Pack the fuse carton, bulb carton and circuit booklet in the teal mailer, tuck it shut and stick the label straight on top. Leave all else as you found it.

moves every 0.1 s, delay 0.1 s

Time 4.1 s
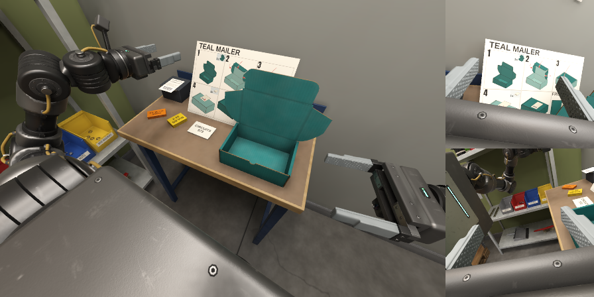C551 R546564289406507533534510594110e637598223 L457548391564507577577496436110e374587321

hold
R500499500 L500499500
R500495500e500495500 L500495500e500495500
R500490500e500490500 L500490500e500490500
R500485500e500485499 L500485500e500485500
R500481499e500481500 L500481499e500481500
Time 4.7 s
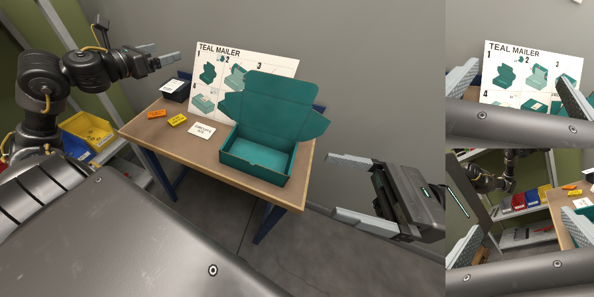C551 R546563289406507533534510594110e637597223 L457547391564507577577496436110e374586321

R500477500e500477501 L500476500e499476501
R500472500e501474502 L500472500e499471502
R500472500e501474502 L500472500e499472501
R500473499e500475501 L500474499e499474501
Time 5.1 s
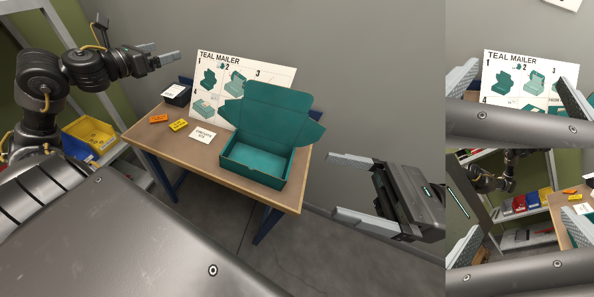C551 R546562289406507533534510594110e637596224 L457546391564507577577496436110e374584322

R500476499e500476500 L500475499e500476500
R500476500e500476500 L500476500e500476500
R500476500e500476500 L500476500e500476500
R500475500e500476501 L500476500e500476500
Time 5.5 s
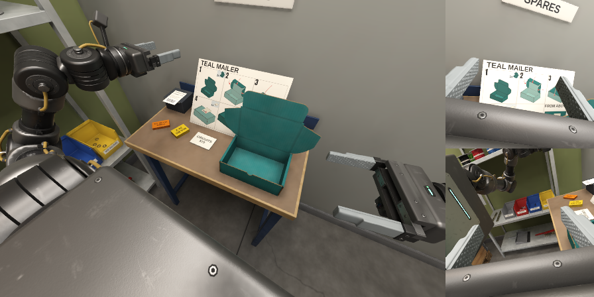C551 R546562289406507533534510594110e638596224 L457546391564507577577496436110e374584322

R500477500e500477500 L500477500e500477500
R500478500e500478499 L500478500e500478500
R500479500e500478499 L500478500e500479499
R500477500e500477500 L500477500e500477500
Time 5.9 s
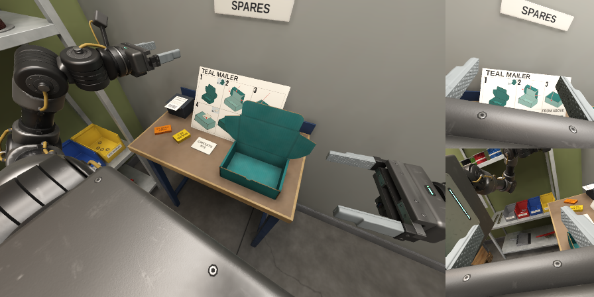C551 R546562289406507533534510594110e638596224 L457546391564507577577496436110e374584322

R500477500e500477500 L500476500e500477500
R500477500e500477500 L500477500e500478500
R500477500e500477500 L500477500e500477500
R500477500e500477500 L500478500e500478500
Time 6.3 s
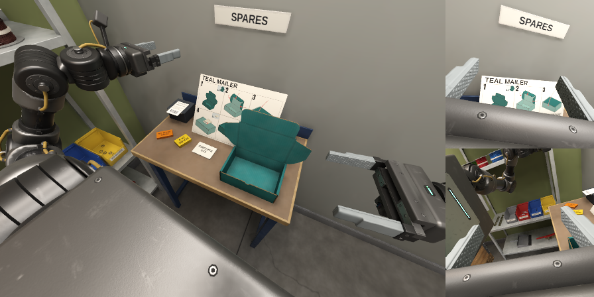C551 R546562289406507533534510594110e638596224 L457546391564507577577496436110e374584322

R500478500e500478499 L500478500e500479499
R500477499e500477500 L500477499e500477500
R500478499e500478499 L500477499e500478500
R500478500e500478500 L500478499e500478500
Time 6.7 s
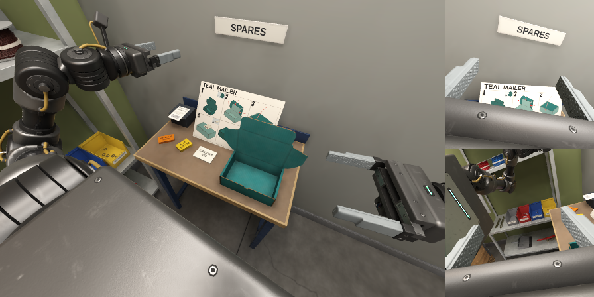C551 R546562289406507533534510594110e638596224 L457546391564507577577496436110e374584322

R500477500e500478500 L500477500e500478500
R500477500e500477500 L500477500e500477500
R500478500e499478499 L500478500e500478500
R500477500e500477500 L500477500e500477500
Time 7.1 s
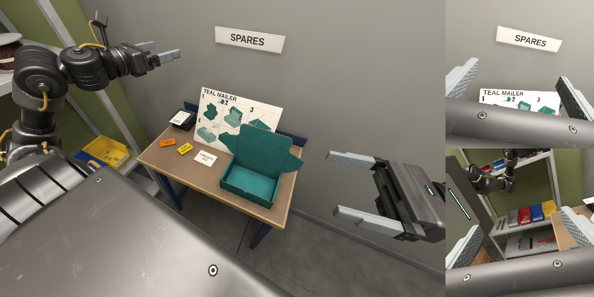C551 R546562289406507533534510594110e638596224 L457546391564507577577496436110e374584322

R500477500e500477500 L500477500e500477500
R500479500e499479499 L500479500e501480499
R500484500e498482496 L500484500e502486497
R500490500e499488497 L500490500e502491498
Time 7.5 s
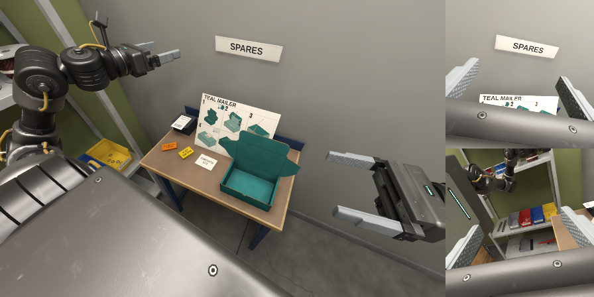C551 R546562289406507533534510594110e637597224 L457546391564507577577496436110e374586321

Re500494498 L500495500
hold
R501498500
hold
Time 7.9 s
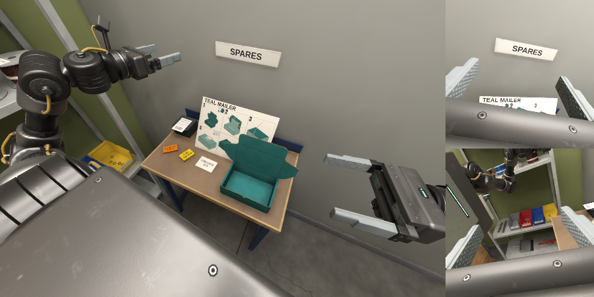C551 R546564289406507533534510594110e637598223 L457548391564507577577496436110e374587321

hold
hold
L505509504499502503500
R500500500 L510521509497504506500
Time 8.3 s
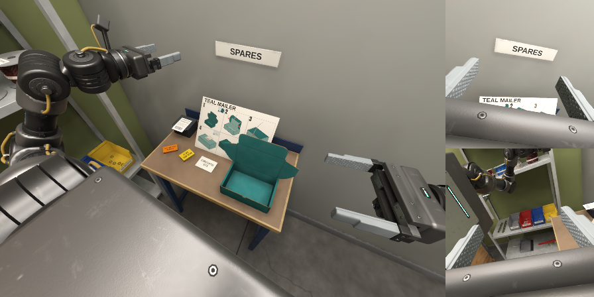C551 R546563289406507533534510594110e637598223 L457548391564507577577496436110e374587321

L516534514495508510500
L518541515493511512500
L519547513493514513500
L519551511493516512500
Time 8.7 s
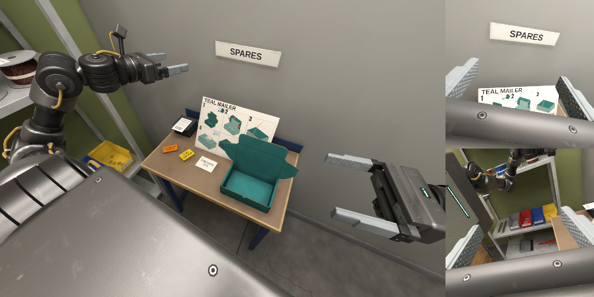C551 R546564289406507533534510594110e637598223 L463561396570521568570501428110e374585324

L519555509494517510500
L519558508494517509497
L518560506494518509500
L517560505495518508496
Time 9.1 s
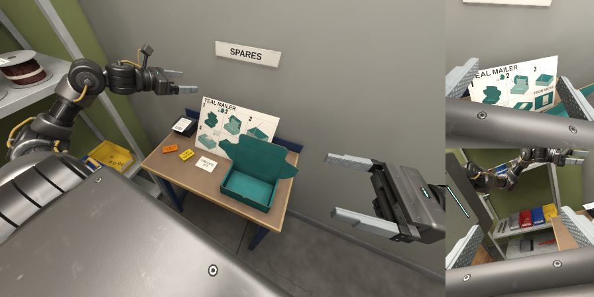C551 R546564289406507533534510594110e637598223 L470582400579536549552503414107e377584327

L515561504495518508500
L513561502495518508500
L511562500495518509500
L508563498495518509500e529511522
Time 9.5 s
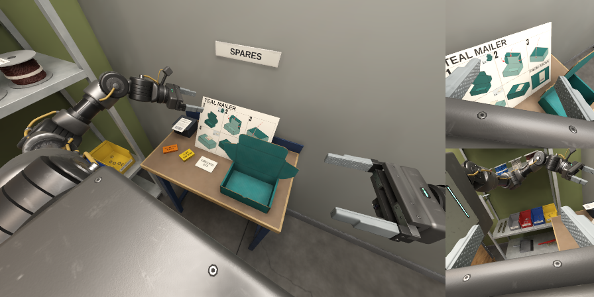C551 R546564289406507533534510594110e637598223 L476605401584547526529501404106e383585334

L505563495496518509500
L503562492497519509497
L501562489498519509500
L498561487499519509500e529500521
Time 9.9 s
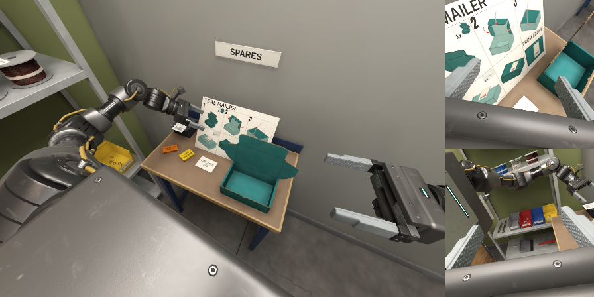C551 R546564289406507533534510594110e637598223 L477630399582557503505498400103e395588343

L496561484501519508500e526497519
L495560482502519508500e526495519
L494560480502519508500e529496517
L494560479502518507500e531498517
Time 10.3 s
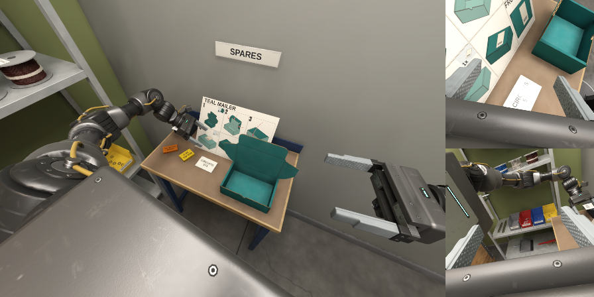C551 R546564289406507533534510594110e637598223 L476653393574565484480499402103e406587350

L496559479503517507500e532500516
L498557480503516506500e534501514
L501546484503513505500e530504510
L502534489502509503500e525505507
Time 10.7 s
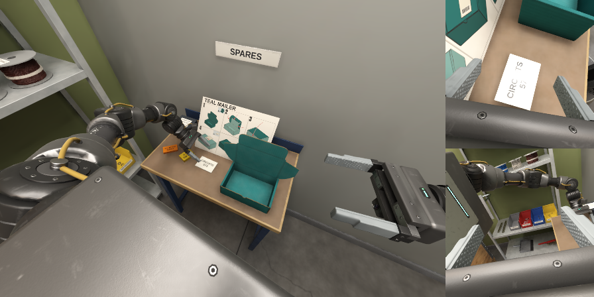C551 R546564289406507533534510594110e637598223 L475675386564571471459500409103e418588355

L502519494501505502500e514504503
Le506501501
hold
hold
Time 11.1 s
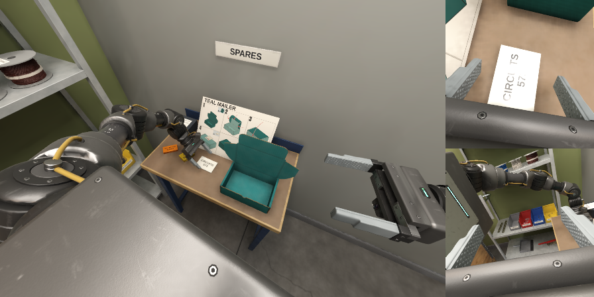C551 R546564289406507533534510594110e637598223 L476681384560573468453500412103e422588356

hold
L501507499
L503513499
L504516498e510507499
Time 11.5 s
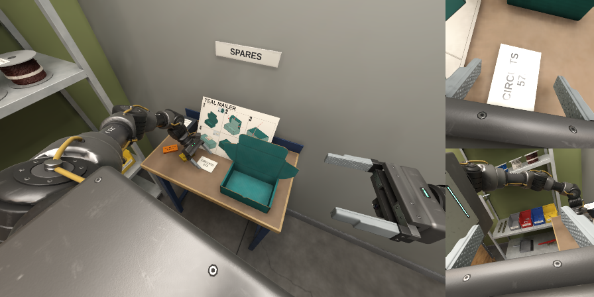C551 R546564289406507533534510594110e637598223 L476683384560573468453500412103e424590356

L504514498e507505499
L504513497e506504499
L504511497
L503507498
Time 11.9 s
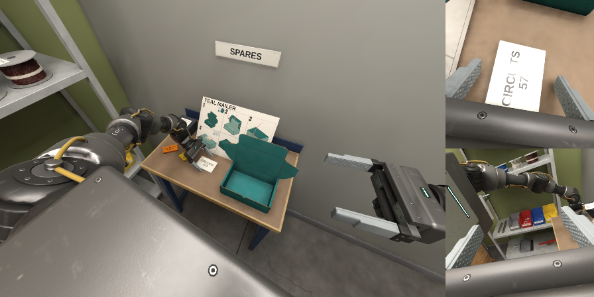C551 R546564289406507533534510594110e637598223 L478689383560573468453500412103e427592356

hold
hold
L500500500500500500497
hold
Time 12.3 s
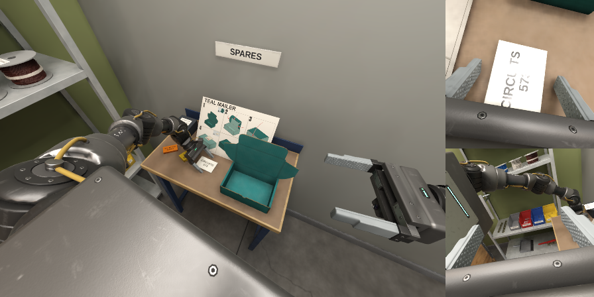C551 R546564289406507533534510594110e637598223 L478689383560573468453500412101e427593356

L500500500500500500497
hold
L500500500500500500497
hold
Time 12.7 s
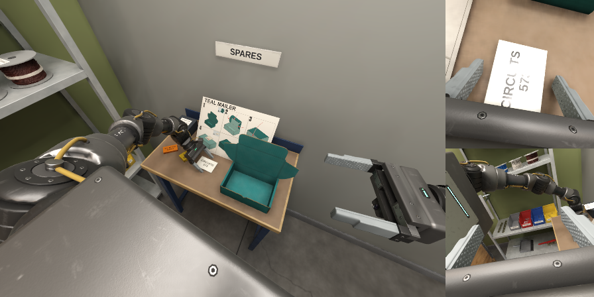C551 R546564289406507533534510594110e637598223 L478689383560573468453500412095e428593356

L500500500500500500497
hold
L500500500500500500497
hold
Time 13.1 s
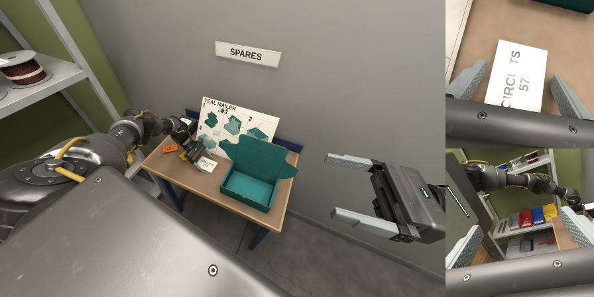C551 R546564289406507533534510594110e637598223 L478689383560573468453500412089e428593356

L500500500500500500497
hold
L500499500500500500497
hold
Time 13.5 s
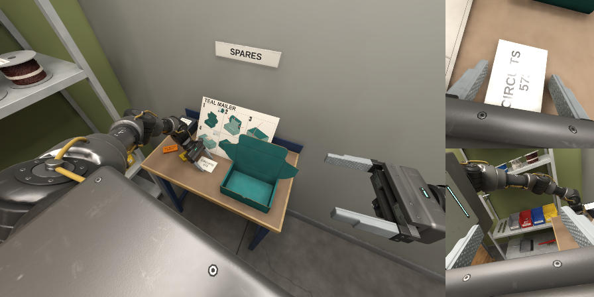C551 R546564289406507533534510594110e637598223 L478689383560573468453500412083e428593356

L500499500500500500497
hold
L500500499500500500497
hold
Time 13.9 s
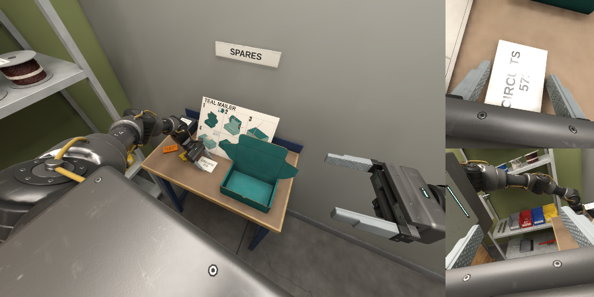C551 R546564289406507533534510594110e637598223 L478689383560573468453500412077e428593356

L500500500500500500497
hold
L500500500500500500497
hold
hold
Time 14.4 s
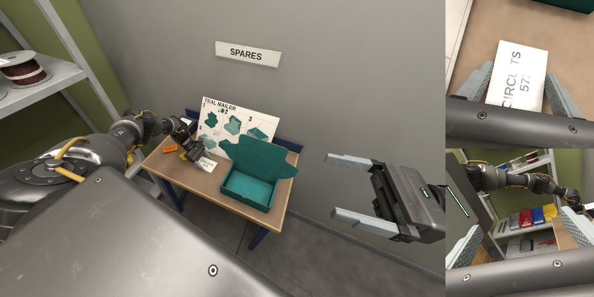C551 R546564289406507533534510594110e637598223 L478689383560573468453500412074e428593356

hold
L500489500
L500476499e477479504
L501461497500499500500e465466505
L504455489499498500500e461464502
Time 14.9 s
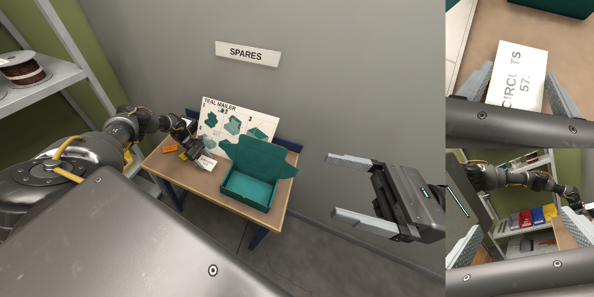C551 R546564289406507533534510594110e637598223 L478682382560573468453500412074e421586357

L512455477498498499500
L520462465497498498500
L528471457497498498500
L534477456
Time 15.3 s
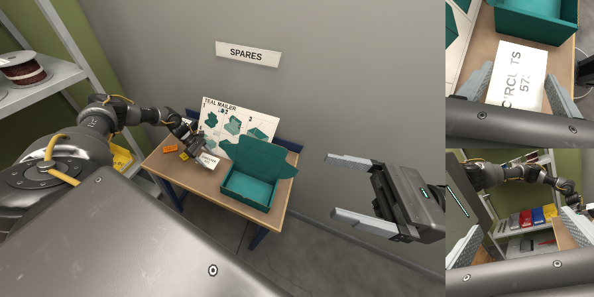C551 R546564289406507533533510594110e637598223 L485668372562572468456498410074e408578355

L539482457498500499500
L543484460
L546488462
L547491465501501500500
